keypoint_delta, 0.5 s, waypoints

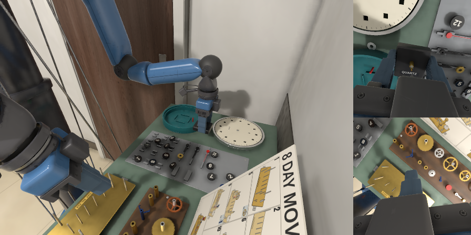R -146 288 204, 41 89 20, 43 0 -90, 0. L 102 404 547, 0 100 0, -44 0 -90, 55. Base. Camera 477, -1 56 83, 100 2 0

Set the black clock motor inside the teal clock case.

R500500500 L444502601505501510494500493 B500500500
